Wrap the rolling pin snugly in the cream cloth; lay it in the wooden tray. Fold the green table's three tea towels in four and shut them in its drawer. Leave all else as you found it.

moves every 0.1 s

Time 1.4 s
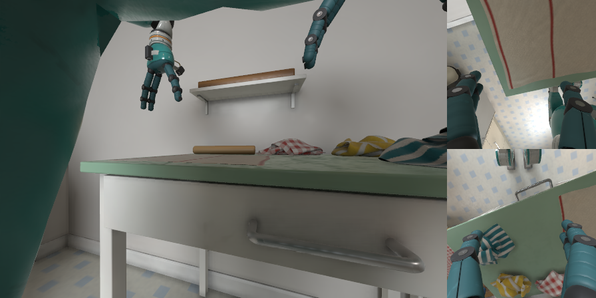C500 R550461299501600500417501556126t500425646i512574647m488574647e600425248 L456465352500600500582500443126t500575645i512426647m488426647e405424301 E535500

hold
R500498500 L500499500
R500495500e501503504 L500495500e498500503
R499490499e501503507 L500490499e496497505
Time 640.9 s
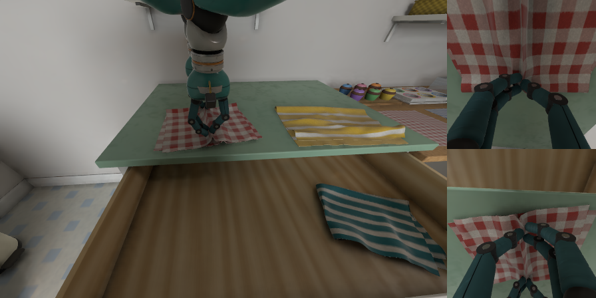C540 R490552332497600509402499481000t500496645i512514644m488510647e536476269 L482552372500599510402502482000t500507646i512493646m488494648e447471304 E517540

R500513500t500521488 L500513500500500501500
R500508500t500515492i500492498m500485494 L500508501t500484491i500510495m500515492
R500503500t500502497i500495500m500494497 Lt500496497i500502499m500504497
Rt500493500i500497502m500500499 Lt500505500i500497501m500496499
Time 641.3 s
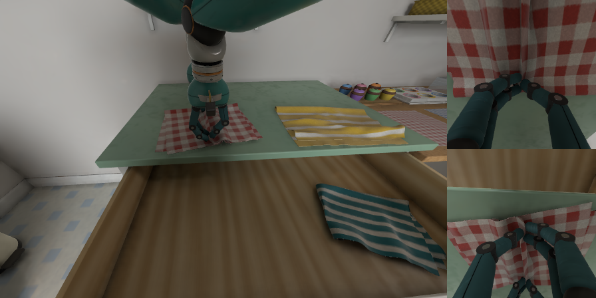C540 R490555332497600509402499481000t500495645i512513645m488510647e533478268 L482555372500599510402501482000t500507645i512493645m488493647e450474304 E517540

Rt500492500i500498502m500501499 Lt500506500i500496501m500495499
Rt500493501m500503500 Lt500506501i500496502m500495500
Rt500494501i500503501m500505501 Lt500505500i500495500m500495500
Ri500503500m500504500 Lt500504500i500496500m500496500
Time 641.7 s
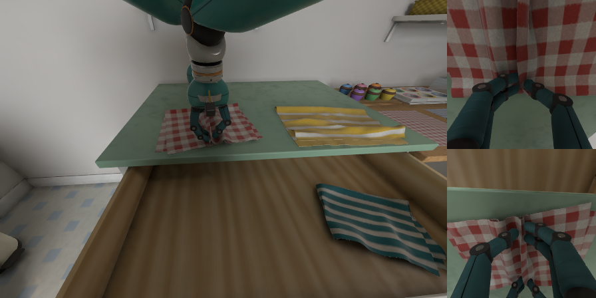C540 R490555332497600509402499481008t500486645i512512647m488511647e534478268 L482555372499599510402501482008t500513645i512489647m488488647e450474304 E517540

Rt500498500 Lt500502500
Lm500499500
Rt500497500i500503500m500503500 Lt500503500i500497500m500497500
Rm500503500 Li500497500
hold
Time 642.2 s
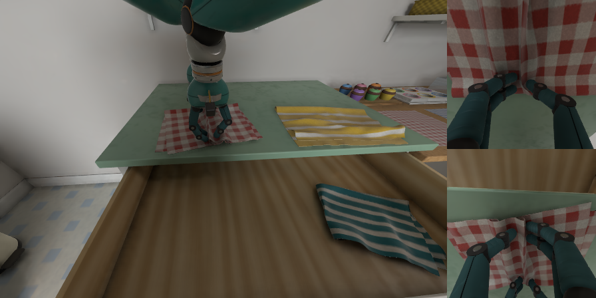C540 R490555332497600509402499481016t500483646i512516647m488515646e534478268 L482555372500599510402501482015t500517645i512485646m488484646e450474304 E517540

hold
Rt500497500i500504500m500504500 Lt500504500i500496500m500496500
Li500497500
hold
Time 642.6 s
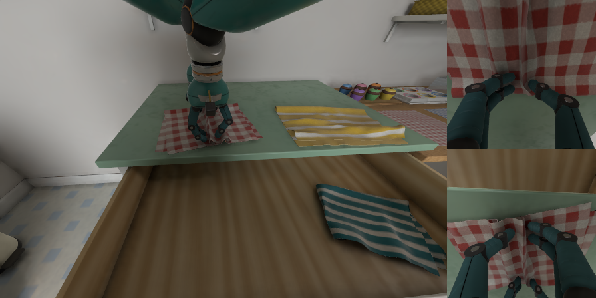C540 R490555332497600509402499481023t500480646i512519647m488519646e534478268 L482555372500599510402501482023t500521645i512481647m488481646e450474304 E517540

Ri500501500 Lt500501500m500499500
Rt500497500i500503500m500503500 Lt500503500i500497500m500497500
hold
Li500497500
hold
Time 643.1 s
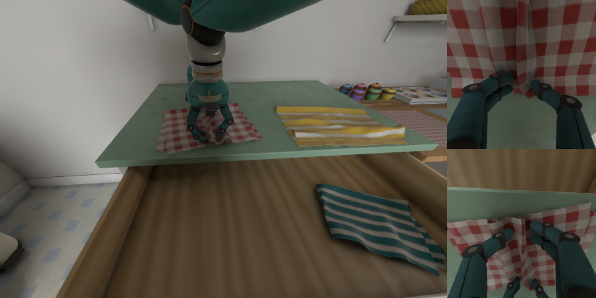C540 R490555332497600509402499481029t500477646i512522647m488522646e534478268 L482555372500599510402501482029t500524645i512478647m488478646e450474304 E517540

Rt500496500i500503500m500503500 Lt500503500i500496500m500497500
Ri500503500m500503500 Li500497500m500497500
hold
Rt500499500
Rt500497500i500504500m500504500 Lt500503500i500497500m500496500
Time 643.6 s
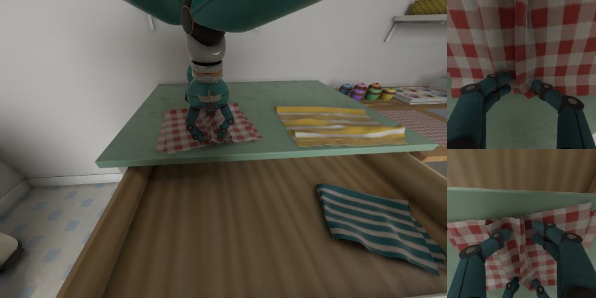C540 R490555332497600509402499481035t500473646i512525647m488525647e534478268 L482555372500599510402501482035t500526645i512475647m488475647e450474304 E517540

Lt500503500
hold
Rm500501500 Lm500499500
Rt500497500i500503500m500503500 Lt500504500i500496500m500497500
Rt500497500
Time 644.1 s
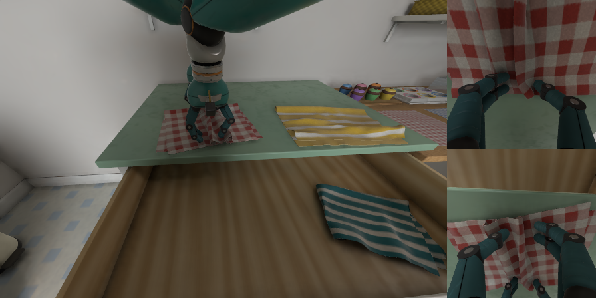C540 R490555332497600509402499481042t500470646i512529647m488529647e534478268 L482555372500599510402501482042t500530645i512471647m488471647e450474304 E517540

hold
Lt500501500
Rt500496500i500503500m500503500 Lt500503500i500497500m500497500
Rm500503500 Lm500497500
hold
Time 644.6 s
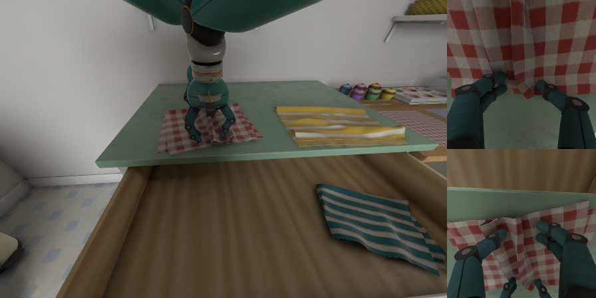C540 R490555332497600509402499481050t500466646i512533647m488533647e534478268 L482555372500599510402501482050t500534645i512467647m488467647e450474304 E517540

hold
Rt500497500i500504500m500504500 Lt500503500i500496500m500496500
Rt500497500 Lt500503500
hold
hold
